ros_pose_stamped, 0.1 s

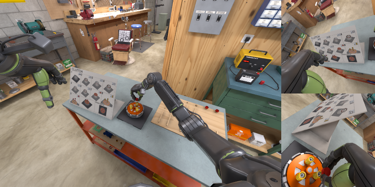R 609 -107 140, 0 0 -100, 66 75 0, 14, tips 15 32 124, 24 59 126, 6 63 125, -10 43 56, -22 42 51. L 424 194 426, 0 -1 -100, -100 0 0, 96, tips 15 12 123, 21 -106 124, 4 -106 125, -13 -107 122, -28 -104 102. Base. Camera 105 -18 657, 72 -17 -67, -22 -97 0
right_pose: {position: {x: 0.6094, y: -0.1072, z: 0.1397}, orientation: {x: 0.352, y: 0.936, z: 0.002, w: 0.001}}
right_gripper: {position: 0.0143}
right_thumb: {thumb_x: 0.0152, thumb_y: 0.0321, thumb_z: 0.1238}
right_index: {index_x: 0.0236, index_y: 0.0595, index_z: 0.1255}
right_middle: {middle_x: 0.0060, middle_y: 0.0634, middle_z: 0.1248}
right_ring: {ring_x: -0.0097, ring_y: 0.0435, ring_z: 0.0556}
right_little: {little_x: -0.0220, little_y: 0.0419, little_z: 0.0510}
left_pose: {position: {x: 0.4241, y: 0.1937, z: 0.4264}, orientation: {x: 0.707, y: -0.707, z: 0.000, w: 0.003}}
left_gripper: {position: 0.0960}
left_thumb: {thumb_x: 0.0150, thumb_y: 0.0120, thumb_z: 0.1231}
left_index: {index_x: 0.0211, index_y: -0.1056, index_z: 0.1242}
left_middle: {middle_x: 0.0040, middle_y: -0.1062, middle_z: 0.1253}
left_ring: {ring_x: -0.0126, ring_y: -0.1069, ring_z: 0.1215}
left_little: {little_x: -0.0282, little_y: -0.1044, little_z: 0.1022}
base: {forward: 0.0000, left: 0.0000, turn_left: 0.000}

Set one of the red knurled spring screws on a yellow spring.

right_pose: {position: {x: 0.6084, y: -0.1071, z: 0.1276}, orientation: {x: 0.352, y: 0.936, z: 0.001, w: 0.001}}
right_gripper: {position: 0.0000}
right_thumb: {thumb_x: 0.0162, thumb_y: 0.0420, thumb_z: 0.1209}
right_index: {index_x: 0.0224, index_y: 0.0535, index_z: 0.1236}
right_middle: {middle_x: 0.0056, middle_y: 0.0590, middle_z: 0.1233}
right_ring: {ring_x: -0.0099, ring_y: 0.0431, ring_z: 0.0555}
right_little: {little_x: -0.0216, little_y: 0.0418, little_z: 0.0512}
left_pose: {position: {x: 0.4240, y: 0.1937, z: 0.4264}, orientation: {x: 0.707, y: -0.707, z: 0.000, w: 0.003}}
base: {forward: 0.0000, left: -0.0001, turn_left: 0.000}
